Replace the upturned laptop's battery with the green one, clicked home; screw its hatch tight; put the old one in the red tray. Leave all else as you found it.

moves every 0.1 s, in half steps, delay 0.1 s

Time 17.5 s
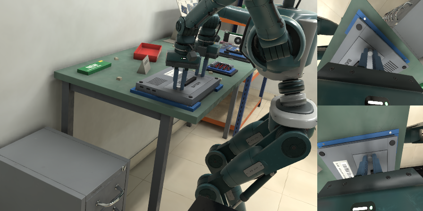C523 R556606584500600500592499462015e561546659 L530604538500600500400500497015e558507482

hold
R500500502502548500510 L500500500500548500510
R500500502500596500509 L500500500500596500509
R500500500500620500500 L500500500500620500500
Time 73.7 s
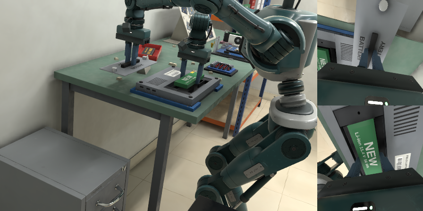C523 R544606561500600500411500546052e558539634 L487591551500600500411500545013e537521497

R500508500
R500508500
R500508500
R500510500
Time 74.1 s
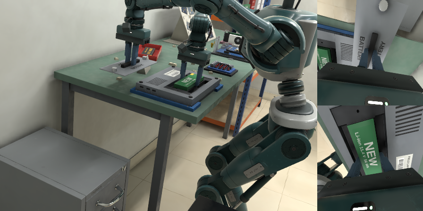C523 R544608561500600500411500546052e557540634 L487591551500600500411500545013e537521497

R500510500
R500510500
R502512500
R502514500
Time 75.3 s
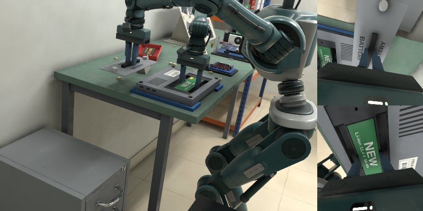C523 R544612561500600500411500546052e557543634 L487591551500600500411500545013e537521497

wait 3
R500498500
R500496500
hold
hold
R500498500500500500511
R500500500
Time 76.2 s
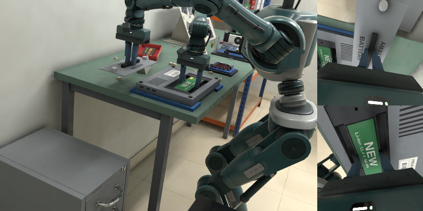C523 R544612561500600500411500546052e557543634 L487591551500600500411500545013e537521497

hold
hold
R500498500
R500492500
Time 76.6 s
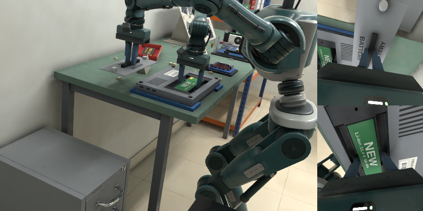C523 R544612561500600499411500546063e557543634 L487591551500600500411500545013e537521497

R500472500
R502452502500498500500
R507440511500482500500
R512444523500460500500
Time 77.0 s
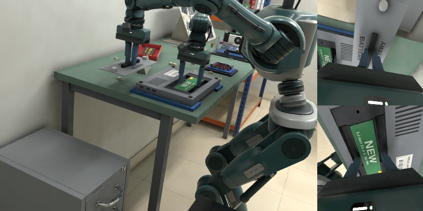C523 R544606561500600499411500546063e558540635 L487591551500600500411500545013e537521497

R518462538500434500500
R521482549502414500500 L504500500
R524492553502404500500 L524500505
R526496555502402500500 L545502509
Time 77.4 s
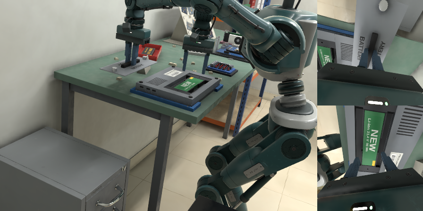C523 R547598568500600499400500505063e559537642 L487591551500600500411500545013e537521497

R526496555500402500500 L569502514
R524496555500402500500 L583504515
R524494555502402500500 L591506516e521488476
R524494553502402500500 L589504518500502498500e516492480
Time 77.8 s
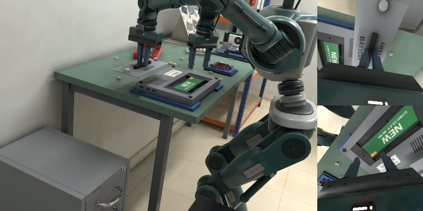C523 R552597580500600499421500439063e560539655 L500592553499600500411500545013e541517493

R526496555502402500500 L589504516
R524496555502402500500 L589504518
R524494555502404500500 L589506516502500498500
R524494555502402500500 L591504516
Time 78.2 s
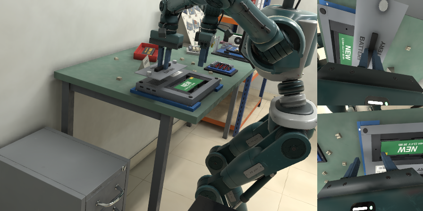C523 R558596591500600500479499402063e564542666 L518593556500600500411500546013e544515490

R526494555502402500500e527508551 L591504516e510486503
R524496555502402500500e529508549 L587506517e505486511
R523496551502406500500 L569512514500502498500e500490514
R523496549502412500500 L549518509
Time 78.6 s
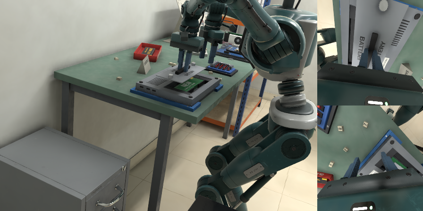C523 R563594602500600500547500412063e570544677 L536594560500600501411499546013e547511490

R518496538502430500500 L526522505
R513498528502450500500 L510520501
R507500513502474498500 L500512500
hold
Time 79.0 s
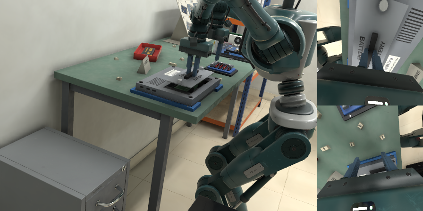C523 R567594610500600500584500447063e575547685 L543599561500600501411500546013e546510493

L500500500
R500500500
L500500500
L496504498
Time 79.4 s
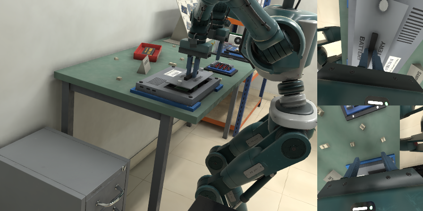C523 R567594611500600500587500450063e575547685 L543599561500600501411500546013e545511493

L494510497498498502500
L496514498
L498516500
L500512500
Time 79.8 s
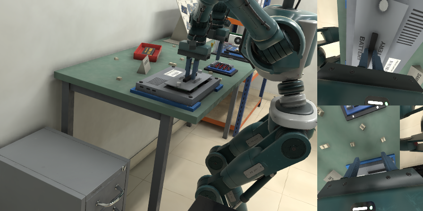C523 R567594611500600500587500450063e575547685 L542601561500600500411500546013e545511494

hold
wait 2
L500502500
L502506502
L502508502
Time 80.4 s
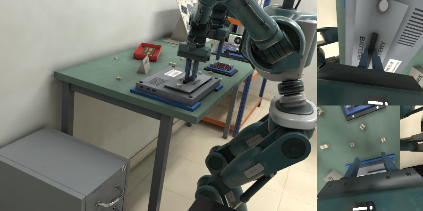C523 R567594611500600500587500450063e575547685 L542603561500600500411500546013e544511495

L500508500
L500508498
L500508500
L500506500
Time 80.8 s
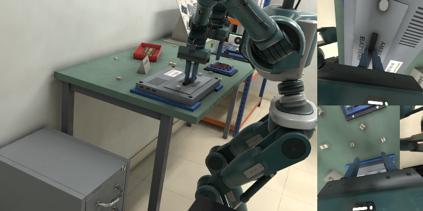C523 R567594611500600500587500450063e575547685 L542605561500600500411500546013e543512496

hold
hold
R500500500500500500463 L500502500500500500513
R498500498 L500500500
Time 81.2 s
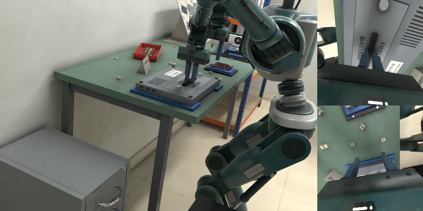C523 R567594611500600500587500450062e575547685 L542605561500600500411500546013e543512496

R492504481 L500498500
R482508460500498500500
R473512435500496500500 L500496500
R467514418 L500492500
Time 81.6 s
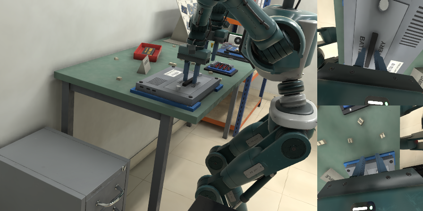C523 R565595605500600501587500451026e572548681 L542605561500600500411500546026e543512496

R465516412498498500500 L498474498e508498483
R467516418498496502500 L495458491500498500500
R473512437 L480462464500486500500
R481508456 L463478432500474500500
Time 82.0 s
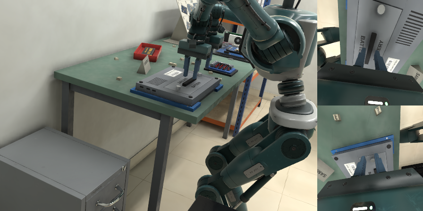C523 R558598588500600500588500453026e562548665 L542599559499600500411499545026e545511493

R488504477 L455492413500466498500e544538406
R497502492500500500500 L455500413500466498500e541546416
L465502432498474500500e533538439
L475502453498482502500e522524462
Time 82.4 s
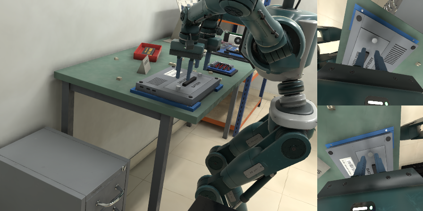C523 R556599584500600500588500453026e560549659 L533597542500600501403500523026e554517476

R500500500 L487502474
hold
hold
hold
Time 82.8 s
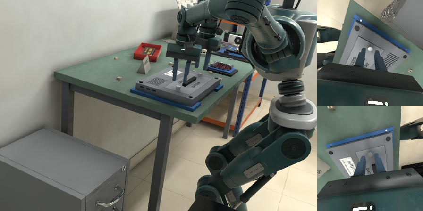C523 R556599584500600500588500453026e560549659 L531597538500600500402500518026e557521471

R500516500500488500500 L500514500500488500500
R500530498500478500500 L498530498500480500500
R500536498500482500500 L500534498500484500500
R500528498 L500528498
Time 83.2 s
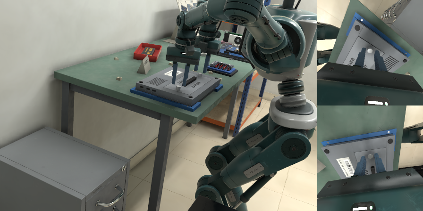C523 R556603584500600500592500462026e560551659 L530601538500600500400500509026e556521471

R500518500 L502516498
L500506500
hold
L500500500
R500500500500500500483 L500500500500500500483
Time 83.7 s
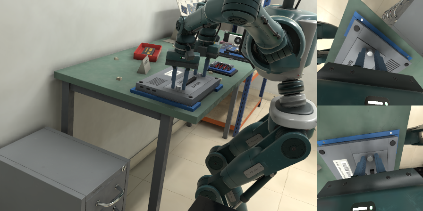C523 R556606584500600500593500463026e560553659 L530604537499600500400499508026e555522472

hold
hold
hold
R500500500500508500500 L500500500500508500500
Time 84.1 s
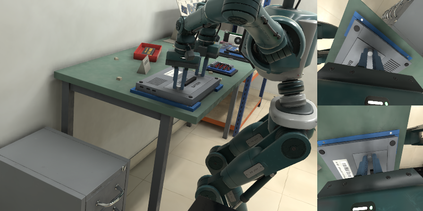C523 R556606584500600500593500463015e560553659 L530604537499600500400499508015e555522472

R500500500500548500500 L500500500500548500500
R500500500500592500500 L500500500500590500500
R500500500498616500500e500490500 L500500500500614500500e497518492
R500500500498620500500 L500500500502620500500
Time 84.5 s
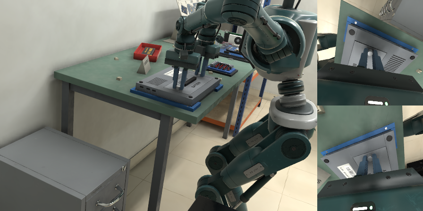C523 R556606584500600500576500435015e560553659 L530604537500600500408500539014e555522472

R500500500498620500500 L500502500502620500500
R500500500498620500500 L500502500502620500500
R500500500498620500500 L500502500502620502500e499514494
R500500500498620500500 L500502500502620502500
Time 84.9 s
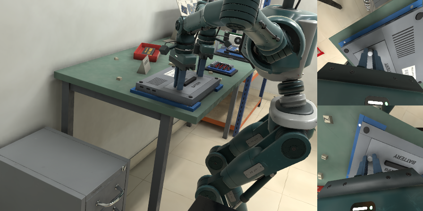C523 R556606584500600500500500400015e560551659 L530604537500600500470500595014e554525470

R500500498498620500500 L500502500500620500500e497516492
R500500498498618500500 L500502498500620500500
R500500498498620500500 L500502498502620500500
R500500498496620500500 L500502498502620500500
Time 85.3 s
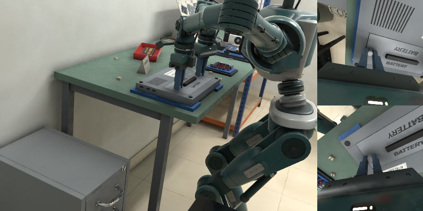C523 R556606584500600501424501435015e560550658 L530604538500600500553500585014e553528469

R500500498496620500500 L500502498502620500500e498512498
R500500498498620502500 L500502498500620500500
R500502498500618500500e500490498 L500502498502618500500
R500502498498620500500 L500502498502620500500
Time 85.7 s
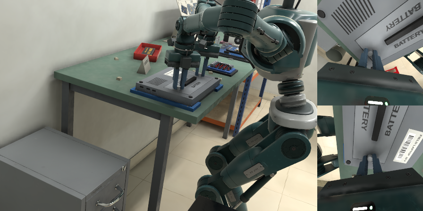C523 R556606584500600500401500515015e560550659 L530604538500600500599500515014e553530469

R498502498498620500500 L500502498502620502500e500512496
R498502498498620500500 L498502498500620502500
R498502498500618500500 L498502498500618500500
R498502498498620500500 L498502498500620500500e498510498
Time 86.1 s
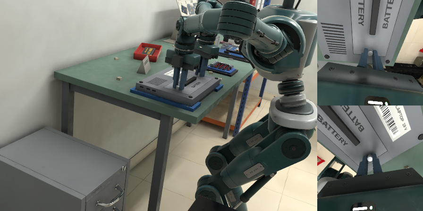C523 R556606584500600500447500585015e560548659 L530604538500600500576500435014e553532468

R498502498498622500500 L498502498502622500500
R498502498498620500500e502486502 L498502498502620500500
R498502498498618500500 L498502500502618502500
R498502498498620500500 L498502500502620502500
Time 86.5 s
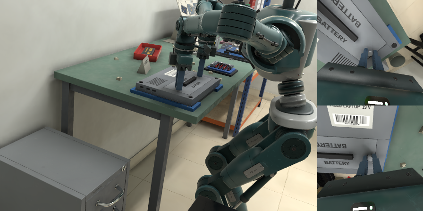C523 R556606584500600500530500595015e560546659 L531604538500600500500500400014e553533468

R498502500498622500500 L498502500502620502500
R498502500498612500500 L498504500500612500500
R500502500498572500500 L498504500500572500500
L498502500500530500500
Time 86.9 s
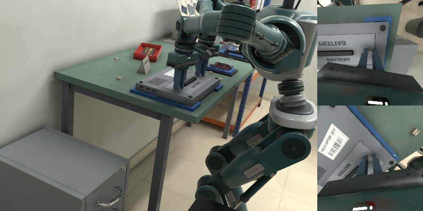C523 R556606584500600500591500542015e561544658 L530604537500600500426500433014e553533468

R500502500500504500500
hold
R500502500500500500500 L500500500500500500500
hold
hold
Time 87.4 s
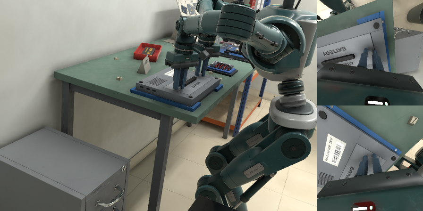C523 R556606584500600500596500529015e561543658 L530604537500600500417500444014e553533468

hold
R500502500500452500510 L500502500500450500510
R500502500502404500500 L498502500500402500500
R498500500502380500500 L500502500500380500500e502496500
R500500500500380500500 L500500502500380500500
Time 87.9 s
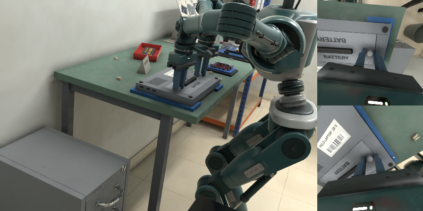C523 R556607584500600500575500567025e561544658 L530604537500600500449500414024e553532468

R500500500500380500500 L500500500498380500500
R500500500500380502500 L500500500498382500500e500494502
R500500500502380502500 L500500500500382500500
R500500500502380500500 L500500500500380498500
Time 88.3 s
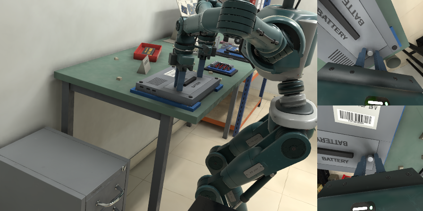C523 R556606584500600500498500600025e560546659 L530605537500600500532500405024e553531469

R500500500502380500500 L500498500500378498500
R500500500500380500500 L500500500500380500500e502494502
R500500500500378500500 L500500500498378500500
R500500500500378500500 L500500500498378500500
